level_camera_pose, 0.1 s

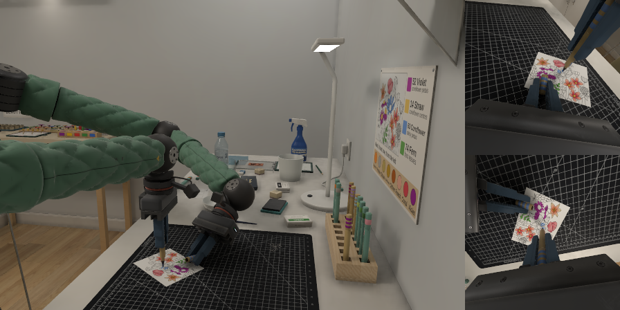R -164 384 784, 0 100 0, -17 0 -99, 12. L -92 438 800, -53 56 -64, -77 0 63, 14. Base. Camera 457, 0 22 97, 100 0 0
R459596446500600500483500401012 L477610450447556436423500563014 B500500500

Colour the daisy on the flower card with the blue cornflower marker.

R459596446500600500483500401000 L477610450448556436423500563000
